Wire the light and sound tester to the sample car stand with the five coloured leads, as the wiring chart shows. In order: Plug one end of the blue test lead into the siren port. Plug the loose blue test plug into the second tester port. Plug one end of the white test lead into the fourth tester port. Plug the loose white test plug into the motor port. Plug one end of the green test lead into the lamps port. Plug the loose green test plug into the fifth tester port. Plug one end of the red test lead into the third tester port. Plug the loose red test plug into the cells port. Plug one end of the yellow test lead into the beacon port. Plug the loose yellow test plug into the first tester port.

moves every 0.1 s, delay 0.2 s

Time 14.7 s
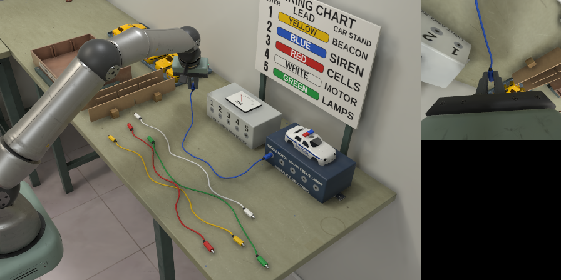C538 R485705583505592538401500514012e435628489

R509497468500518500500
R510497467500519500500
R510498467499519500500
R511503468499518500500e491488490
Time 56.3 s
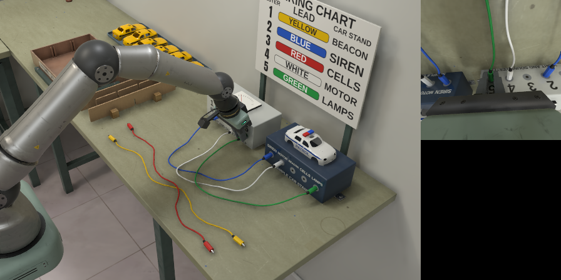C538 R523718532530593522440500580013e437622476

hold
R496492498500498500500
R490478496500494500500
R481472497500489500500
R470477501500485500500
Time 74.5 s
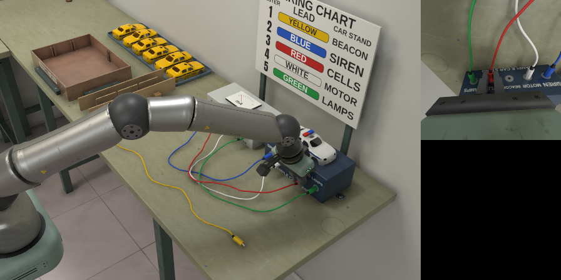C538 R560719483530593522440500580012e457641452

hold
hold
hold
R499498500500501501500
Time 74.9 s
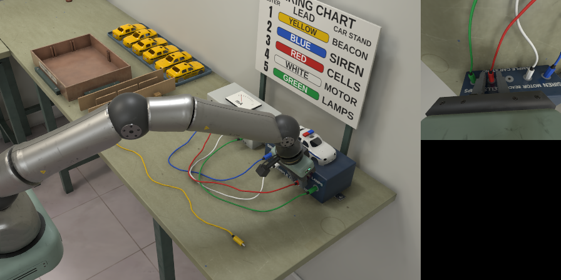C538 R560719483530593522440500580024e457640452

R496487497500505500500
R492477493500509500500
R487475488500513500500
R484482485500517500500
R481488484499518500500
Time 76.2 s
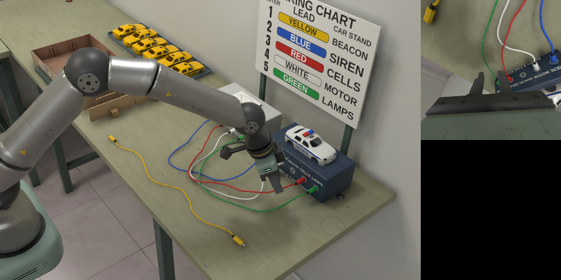C538 R541708467537593501499500600031e437616458

R481501483500518500500
R480502483500518501500
R479501484500518501500
R479502483500519500500
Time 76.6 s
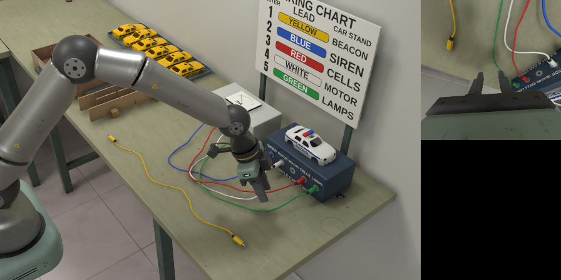C538 R533708459536593490526500597034e431612462

R479503482499519500500
R478504483499518500500
R477505482500518500500
R477507481500517500500
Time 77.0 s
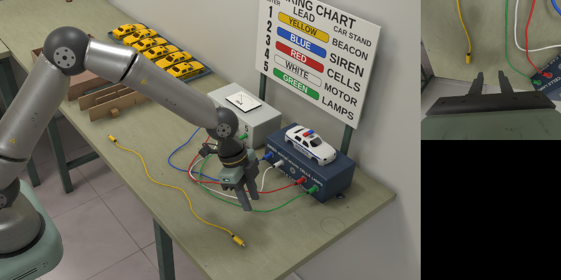C538 R524709452532593480552500585034e426610466

R479508483500516501500
R486505489500510501500
R494503495
hold
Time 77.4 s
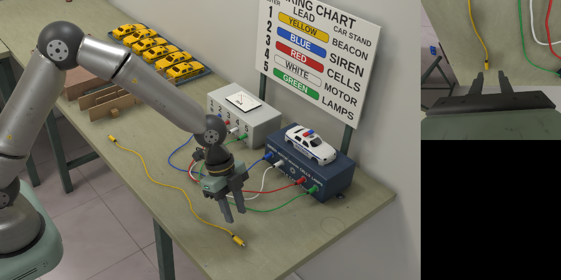C538 R514712444526593473572500569034e423608469

hold
hold
R502509498500500500496
R505518495500500500491
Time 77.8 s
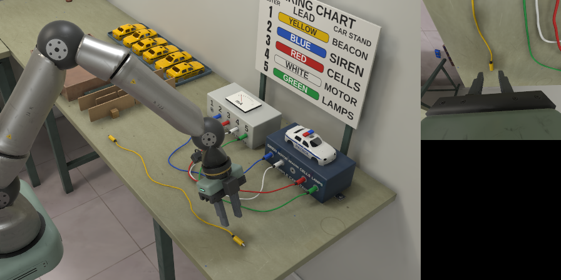C538 R512713443525593472574500567034e423608470

R507524494
R506523494500499499500
R506520495
R504515495
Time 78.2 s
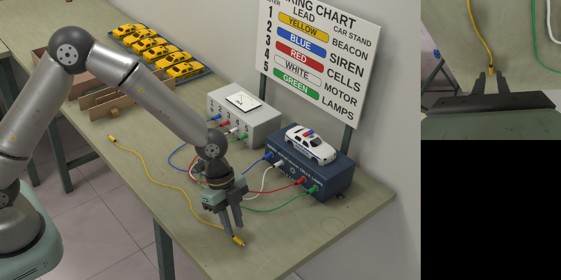C538 R514721441525593472574500567025e427611470

R503509497
R501505498
hold
R500501500
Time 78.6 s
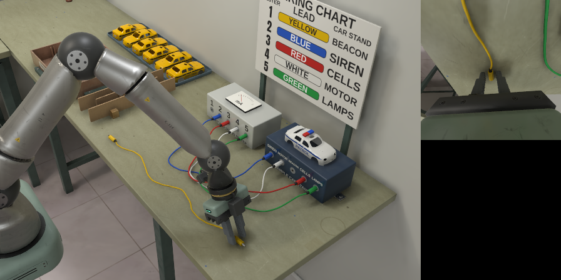C538 R516726439526593472574500568025e432615470

R501500500500500500475
hold
hold
hold
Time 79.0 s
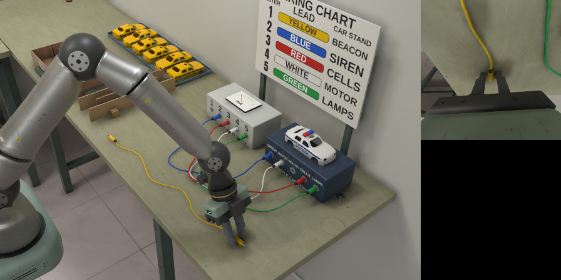C538 R516727439526593472574500568025e432615470

hold
hold
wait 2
R499486502500496500500
R498472503500490500500
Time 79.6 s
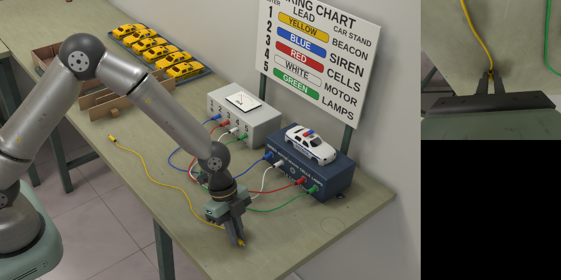C538 R516727439526593472574500568012e432615470

R498465505500485500500
R501467508500483501500
R506471514500482501500
R512477520500481500500
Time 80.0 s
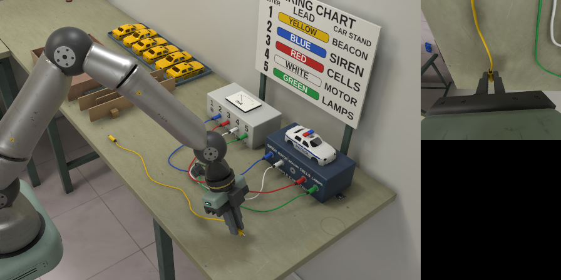C538 R516717440529593476564500577012e426609466

R516486524500481500500
R518494526500481500500
R519499527500481500500
R519500527500481500500
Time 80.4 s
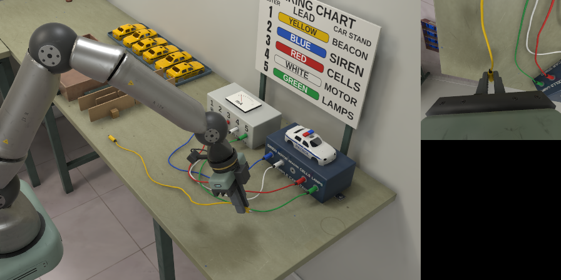C538 R520707448534593485540500592012e422606460

R519501527500481499500
R518501526501482499500
R518501526501482500500
R518500527500481500500
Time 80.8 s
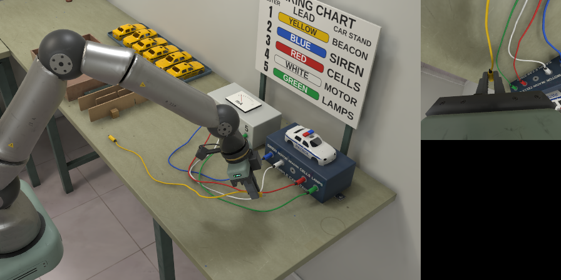C538 R528706460537593495512501599012e427609459

R518501528500481500500
R518502527500481500500
R519503526500481500500
R519506527501481500500
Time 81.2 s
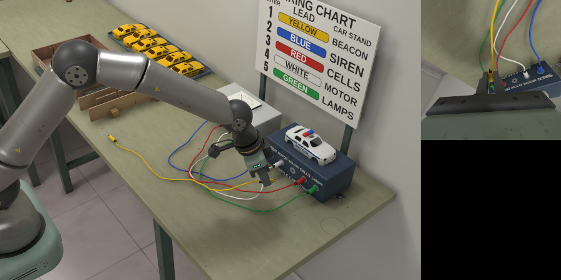C538 R536707472537593506483501599012e434613456

R519513525501482500500
R519519522500482500500
R515522517500485499500
R511521511501488499500
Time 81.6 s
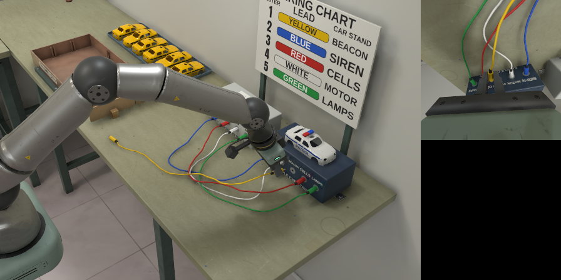C538 R545710484533593516456500590012e443622455

R506513505
R502505501500498500500
hold
R500501501
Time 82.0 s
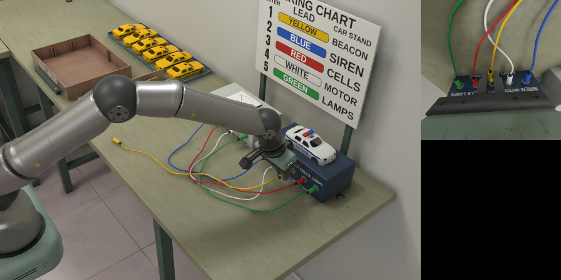C538 R550718489530593522441500580012e451631453

hold
R500500500
hold
R502499501
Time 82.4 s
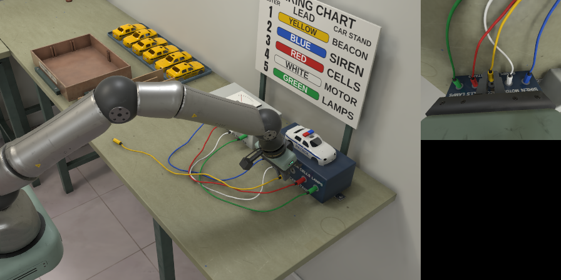C538 R550719489530593522440500580012e451631454

R504500503
R505500505
R506500505
R507500505
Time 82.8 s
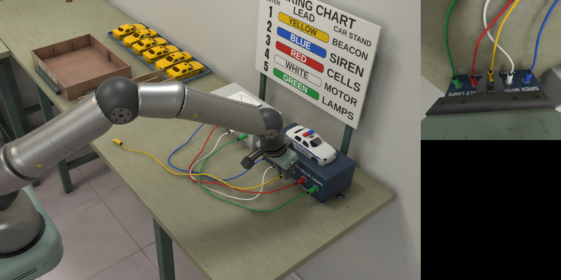C538 R551719490530593522440500580012e451632454

R508500506
R508500506
R508500505
R506500504
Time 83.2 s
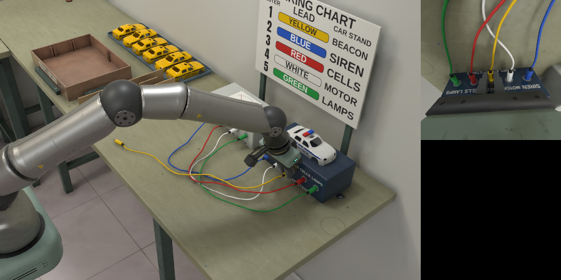C538 R553718491529593522440500580012e453635456

hold
R502500501
R500500500
R499500499
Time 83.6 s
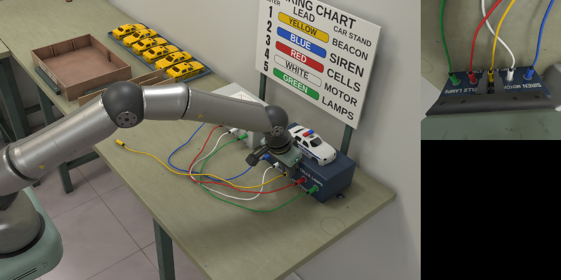C538 R554718492529593522440500580012e454636456

hold
hold
R499500500500500500512
hold
hold
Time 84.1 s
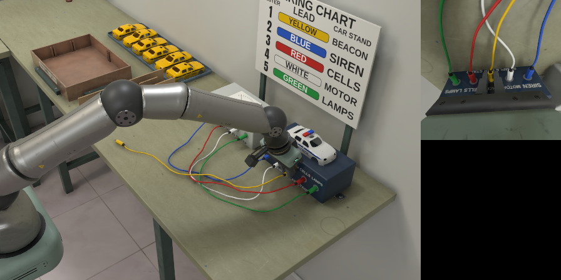C538 R554719492530593522440500580012e453635456

hold
R499497499
R494485497500497500500
R486473496500492500500
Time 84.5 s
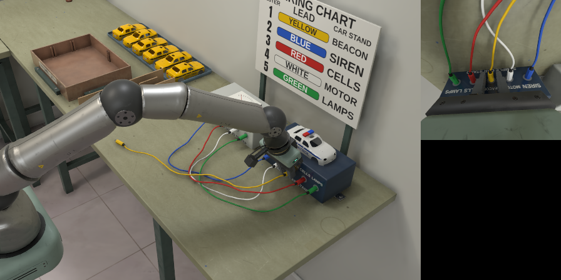C538 R553718492530593522440500580024e453635456

R473473501500487500500
R461481508500484501500
R456490514500482501500e480475486
R456497517500481500500e482480487
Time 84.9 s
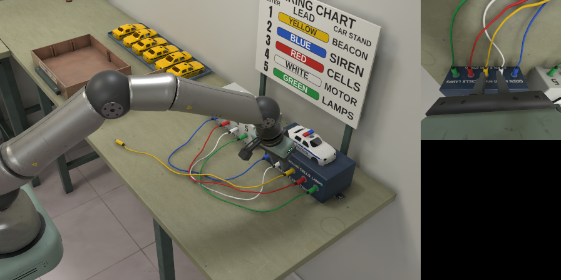C538 R544709492527593526429500571024e448627452

R457501517500481500500
R457501517500481501503
R459501516500482501500
R460501516500482500504
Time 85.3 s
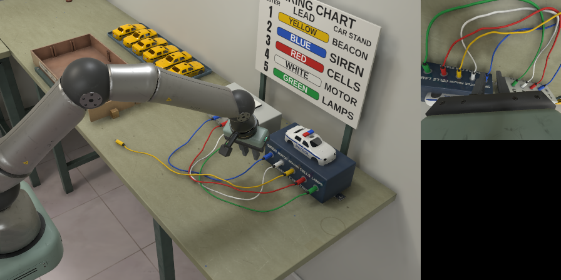C538 R525707499519593533412501548024e439617447

R460501516500482500500
R461501515500481501506
R461501514500481501500
R461501514500482501500
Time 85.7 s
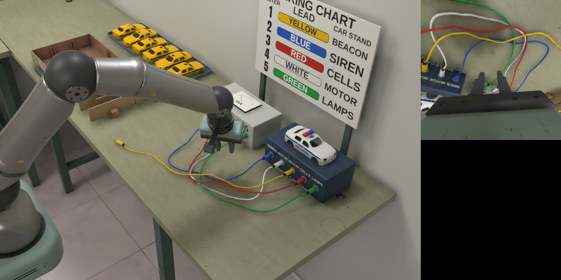C538 R507708506509593536402501522030e433612444

R461501515500482501500
R461501515500482500504
R460501514500482500500
R461501514500481501500
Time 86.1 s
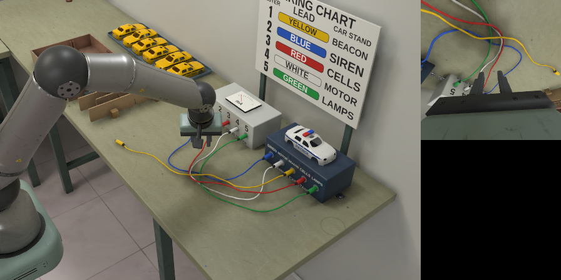C538 R490708512498593537400500494034e429609443

R461501514500481501500
R460501514500482500500
R459500515500482500500
R459501515500482501500
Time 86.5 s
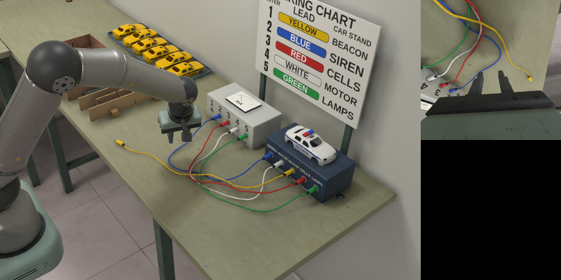C538 R473709519488593535406500466034e426607444

R458501515500482501500
R457501515500481500500
R456503515500481500500
R456506515500482500500
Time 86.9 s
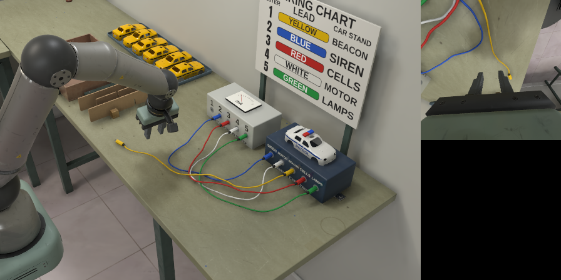C538 R454709525478593530419500441034e423605446

R460508513500485500500
R468509510500489501500
R481506506500493501500
R493502503
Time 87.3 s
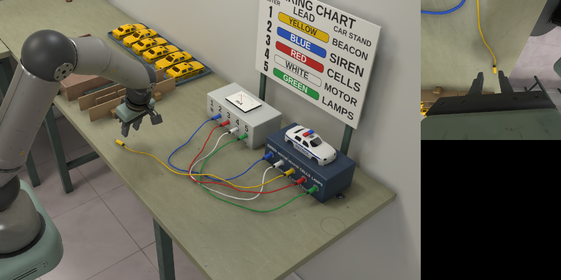C538 R436712531472593524436500423034e422604450

R498501500
hold
R500500500
hold
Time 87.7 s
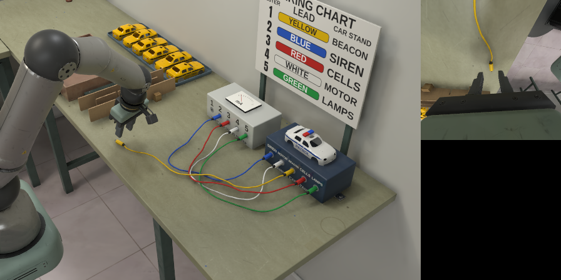C538 R432713533470593522439500421034e423605452

R500501500500500500496
R498509502
R495518504500501500495
R492522505
R492522505
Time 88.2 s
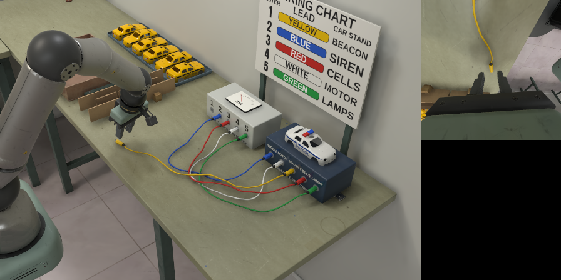C538 R432716533470593523439500421025e424606452

R494519505
R496515503
R497509502
R498505502500500500497
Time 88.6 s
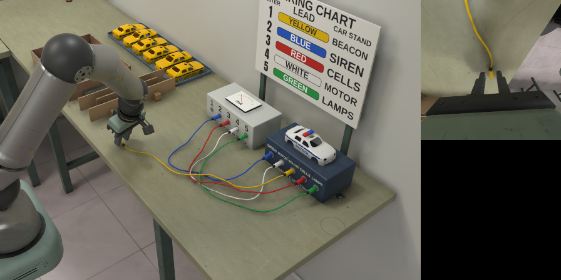C538 R429725535470593523439500421025e429609457

hold
hold
R500500500500500500478
hold
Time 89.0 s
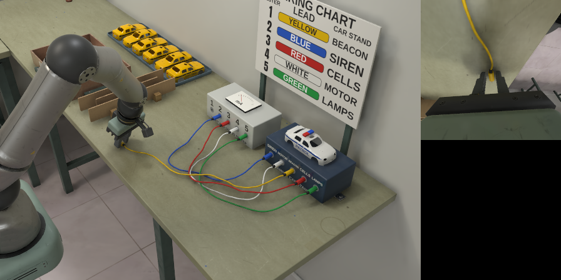C538 R428727536470593523439500421022e430611458

hold
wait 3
R501487499500505500500
R503474499500510500500
R504469499500514500500
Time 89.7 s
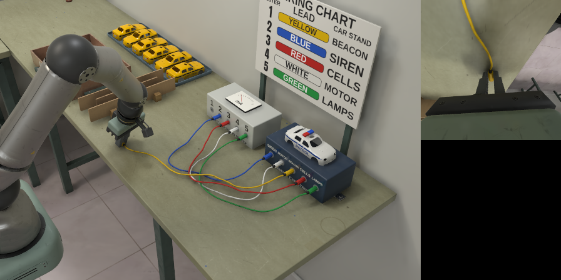C538 R428726536470593523438499422012e430611458

R506470500500516500500
R511472502500517500500
R516476506500518500500
R522483509500519500500
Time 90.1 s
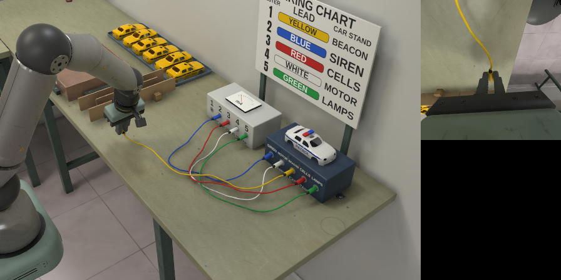C538 R431713536477593529422500437012e419603454

R524490511500518500500
R526496513501518500500
R526499513501518500500
R526500512500518500500
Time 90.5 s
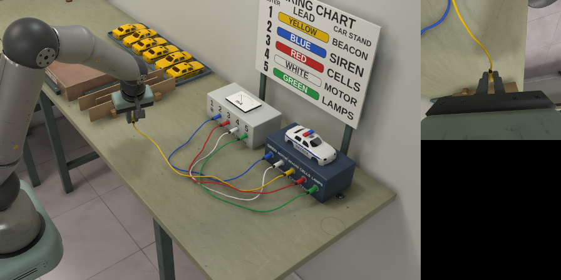C538 R440706540485593534408500461012e413600454

R526501512500518499500
R525501512500518499500
R525500512500518500500
R525500512500518500500
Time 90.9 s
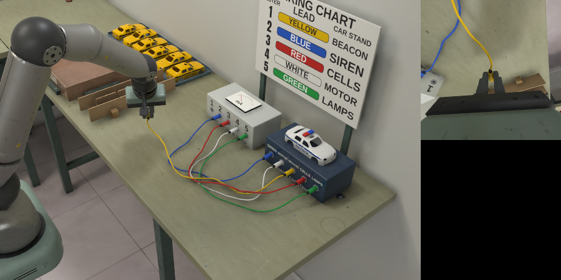C538 R452706545496593537401500488012e415601458

R526500511500518499500
R526500512500518499500
R526501512500518500500
R525501511500518500500
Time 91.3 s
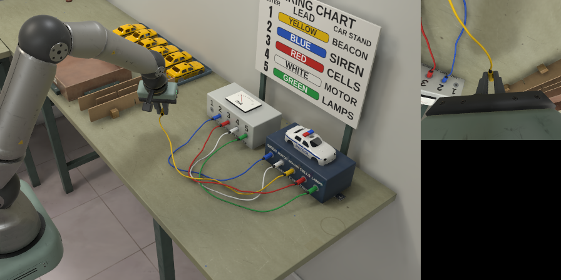C538 R463706550506593537401500516012e416603465

R525500511500518500500
R526500512500518499500
R527502512500518499500
R527504512500518500500
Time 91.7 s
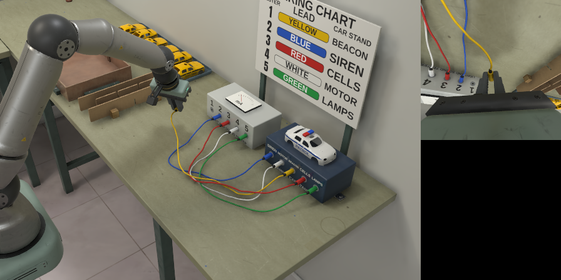C538 R475707555516593534409500542012e418606473

R526507512500518500500
R525513512500518499500
R522518511500518499500
R517521509500515500500
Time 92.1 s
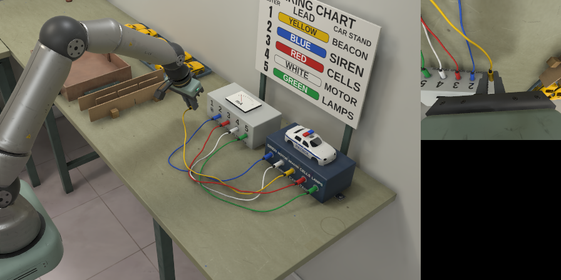C538 R486709561524593528425500566012e419611482

R512519507500512500500
R506512504
R502505501500502499500
R501501499
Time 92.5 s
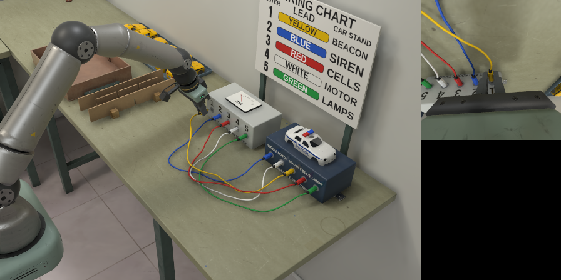C538 R493717564530593522440500580012e421619493

R500501500
hold
hold
R501500501
R503500503
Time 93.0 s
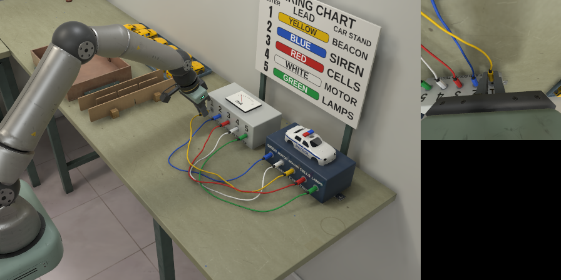C538 R493718565531593522440500580012e421620494

R505501505
R506500505
R507500505
R508500506
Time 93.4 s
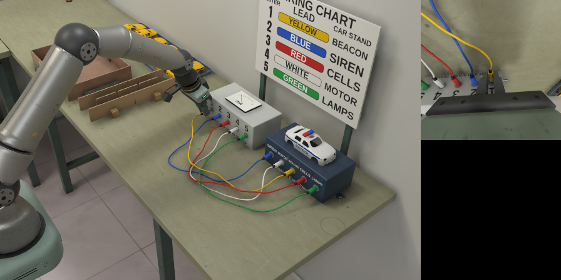C538 R495718566530593522440500580012e422621495

R508500505
R507500505
R507500505
hold
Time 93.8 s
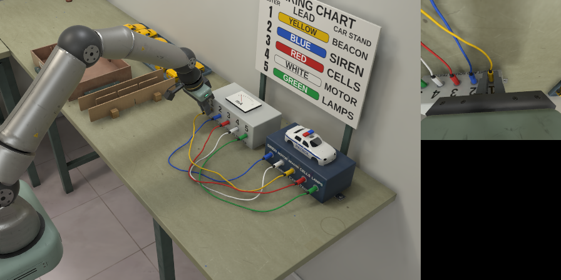C538 R496718567529593521440500580012e424623496

R502500501
R499500499
hold
hold
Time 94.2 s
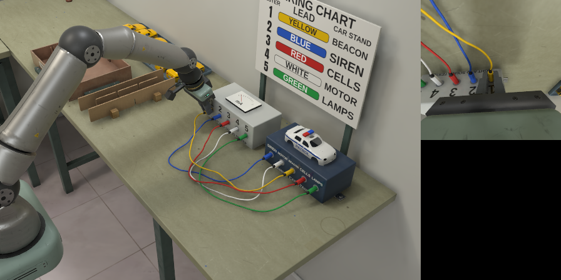C538 R497718567530593522440500580012e424623496

R499500499500500500512
hold
hold
hold
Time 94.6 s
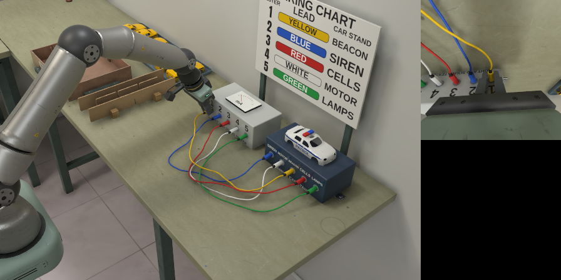C538 R497719567531593522440500580024e423622496

R500498499
R496486496
R490472493
R482462487
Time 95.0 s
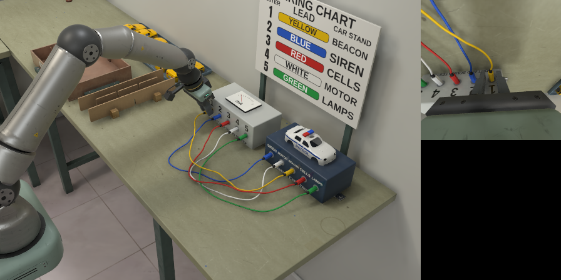C538 R496717567530593522440500580024e423622496

R476459482500500501524
R471459478
R468463476500500500540
R467466476499500500531
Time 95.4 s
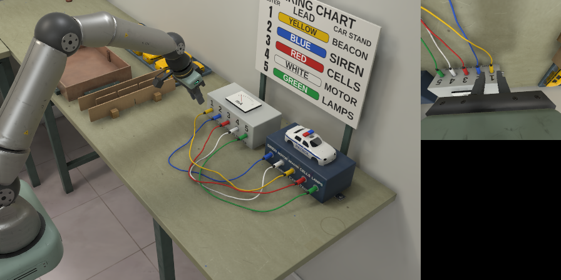C538 R488701560530593523440500580042e415612488

R469469477499500501540
R475476482500500501531
R482484487
R491492493
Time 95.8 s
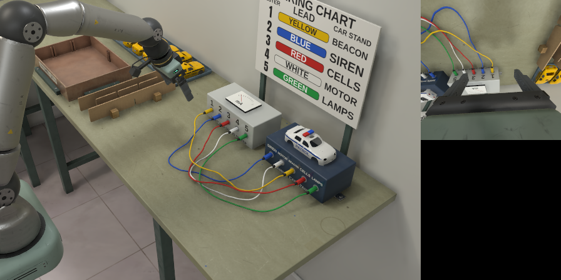C538 R474686550530593523440500580110e401600475

R497497498
hold
hold
hold
